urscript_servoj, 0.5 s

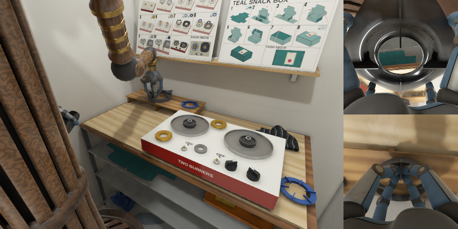R joints -13 25 15 71 -8 -91 -24, 737 -210 916, 7 -2 -100, 92 39 5, 7, tips 0 -13 178, 14 2 178, 2 14 178, -13 -1 177. L joints -5 -49 -6 138 0 -80 -71, 220 166 944, 14 -10 -98, -17 98 -13, 195, tips 0 126 167, 127 0 167, 0 -127 167, -127 0 167. Torso joints 616. Base. Camera -374 -473 1362, 88 11 -47, 12 -99 -1
servoj([-0.2334, 0.4349, 0.2685, 1.2341, -0.1357, -1.5867, -0.4259]) # right
rq_move(245) # right
set_thumb([0.000, -0.013, 0.178]) # right
set_index([0.014, 0.002, 0.178]) # right
set_middle([0.002, 0.014, 0.178]) # right
set_ring([-0.013, -0.001, 0.177]) # right
servoj([-0.0868, -0.8530, -0.1096, 2.4091, -0.0042, -1.4012, -1.2384]) # left
rq_move(0) # left
set_thumb([0.000, 0.126, 0.167]) # left
set_index([0.127, 0.000, 0.167]) # left
set_middle([0.000, -0.127, 0.167]) # left
set_ring([-0.127, 0.000, 0.167]) # left
set_torso([0.616])
set_base([0.000, 0.000, 0.0000])

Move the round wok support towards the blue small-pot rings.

servoj([-0.2341, 0.4325, 0.2681, 1.2356, -0.1364, -1.5843, -0.4250]) # right
rq_move(214) # right
set_thumb([0.000, -0.025, 0.179]) # right
set_index([0.025, 0.000, 0.178]) # right
set_middle([0.000, 0.025, 0.179]) # right
set_ring([-0.025, 0.000, 0.179]) # right
servoj([-0.0869, -0.8541, -0.1099, 2.4121, -0.0045, -1.4030, -1.2383]) # left
set_thumb([-0.006, 0.084, 0.178]) # left
set_index([0.060, -0.002, 0.180]) # left
set_middle([0.001, -0.062, 0.180]) # left
set_ring([-0.064, 0.000, 0.179]) # left
